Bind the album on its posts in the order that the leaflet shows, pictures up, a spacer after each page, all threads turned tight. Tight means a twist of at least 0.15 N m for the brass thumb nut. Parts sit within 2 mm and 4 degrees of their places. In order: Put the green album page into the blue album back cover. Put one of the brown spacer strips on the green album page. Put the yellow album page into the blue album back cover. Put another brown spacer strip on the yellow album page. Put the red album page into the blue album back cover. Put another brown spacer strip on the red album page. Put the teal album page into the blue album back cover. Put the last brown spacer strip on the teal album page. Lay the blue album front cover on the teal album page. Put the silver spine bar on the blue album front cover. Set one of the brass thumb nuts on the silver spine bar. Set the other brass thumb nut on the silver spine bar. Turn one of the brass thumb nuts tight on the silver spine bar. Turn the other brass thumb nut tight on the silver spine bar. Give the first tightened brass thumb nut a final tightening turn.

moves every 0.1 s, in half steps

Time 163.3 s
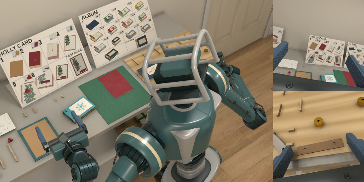C549 R595861609450556566579500561101e633826499 L440741431449507586586498551110e458810368

R500514498
hold
hold
R502502500500500498483
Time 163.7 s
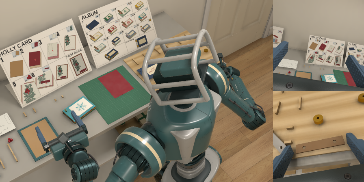C549 R595864609449556566579500561101e633826499 L440741431449507586586498551110e458810368

hold
hold
hold
R500500500
R500486500
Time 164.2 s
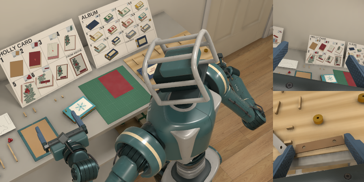C549 R595863609450556566579500561094e633826499 L440741431449507586586498551110e458810368

R494468499500498500500
R468458488500490500500
R442460475500482500500
R419474466500476500500
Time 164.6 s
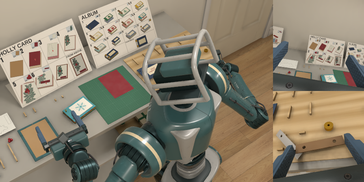C549 R589856606446556562575499566094e635824499 L440741431449507586586498551110e458810368

R404488460500474502500
R400498457500472502500
R399500455500470500500
R399498455500470500500
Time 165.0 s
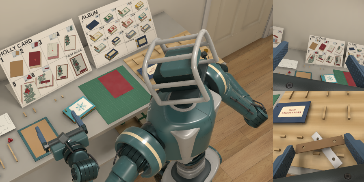C549 R568855597434556550560499580094e635825502 L440741431449507586586498551110e458810368

R400498457498470500500
R402498456498470500500
R401498454500472500500
R401498454500472500500
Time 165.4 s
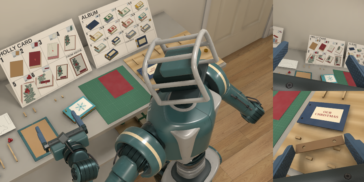C549 R549854589426556536544500590094e633827509 L440741431449507586586498551110e458810368

R403498454500470500500
R403498456500470500500
R403498456498472500500
R405500454498472500500
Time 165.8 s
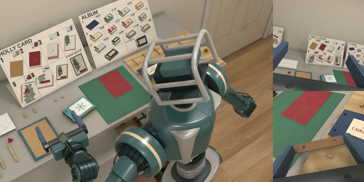C549 R525854578419556518521500598094e627832521 L441741431449507586586498551110e458810368

R405500454500470500500
R405498456500470500500
R405498456500472500500
R405498456500472500500
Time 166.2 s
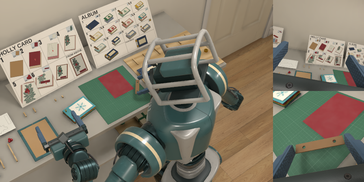C549 R507854570417556502502500600094e615837534 L441741431449507586586498551110e458810368

R405498456500472500500
R405498456498472500500e412524540
R405498456498472500500e405522533
R405498456500470502500e403516529
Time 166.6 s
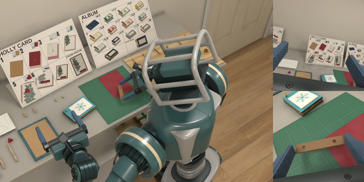C549 R484853559419556482479500598094e597841544 L441741431449507586586498551110e458810368

R405498456500470502500
R405498456500472500500
R405498456500472500500
R407500456500472500500
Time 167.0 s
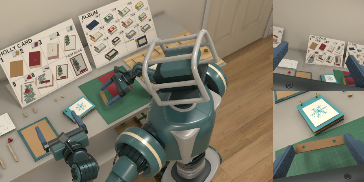C549 R463853549425556465457500590094e575842549 L440741431449507586586498551110e458809368

R407498456500472500500
R408498458500472500500e391480496
R408498458500474500500
R412500459500474500500
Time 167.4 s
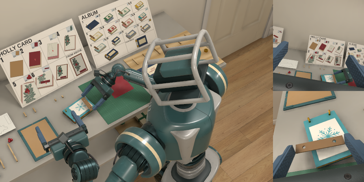C549 R443853539434556450439500579094e551837549 L440741431449507586586498551110e458810368

R421498464500476500500
R442498473500482500500
R461498483500490500500
R481500492500496500500
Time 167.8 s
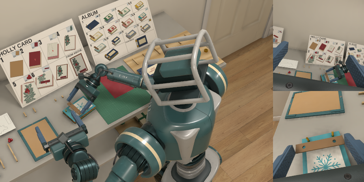C549 R430852533442556441428500570094e535829547 L440741431449507586586498551110e457809368

hold
hold
hold
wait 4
R493504493
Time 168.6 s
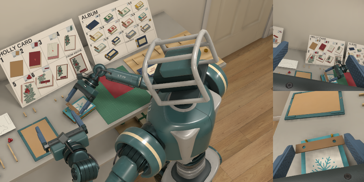C549 R429852533443556440428500569094e534828547 L440741431449507586586498551110e457810368

R484506484
R479508481500498500500
R480508483
R487510490
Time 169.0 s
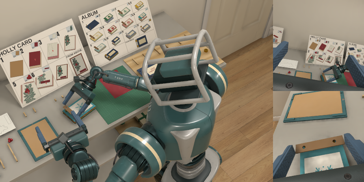C549 R426854529443556440427500569094e530827545 L440741431449507586586498551110e458810368

R496514497
R500514500
R500512500
R500512500
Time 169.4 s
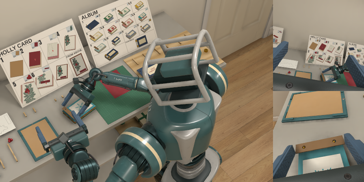C549 R425856529443556440427500569094e530827544 L441741431449507586586499551110e458810368

hold
R500500500
hold
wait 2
R502500500
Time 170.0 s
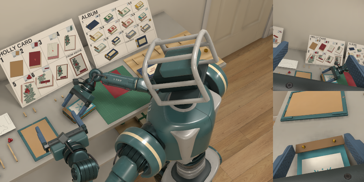C549 R425857528443556440427500569094e529827544 L440741431449507586586498551110e457810368

R502504500
R500512500
R500518500
hold
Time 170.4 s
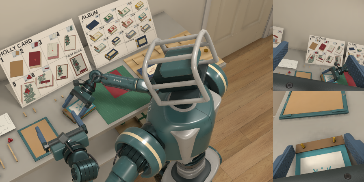C549 R425859528443556440427500569094e529827543 L440741431449507586586498551110e458810368

R500504500500502500510
hold
hold
R500500500
R500498500
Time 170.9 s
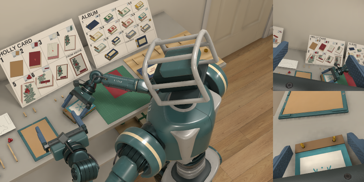C549 R425860528443556440428500569104e530828543 L440741431449507586586498551110e458810368

R503484504
R509468509500500500496
R529460522e524508517
R549464536
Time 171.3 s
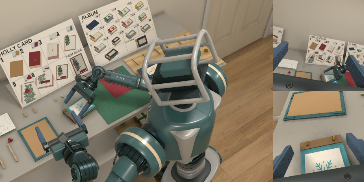C549 R429853532443556441428500570100e533828545 L440741431449507586586498551110e458810368

R565478550500502500500
R576492557500504500500
R580500560500504498500
R580500560500504498500e570516525
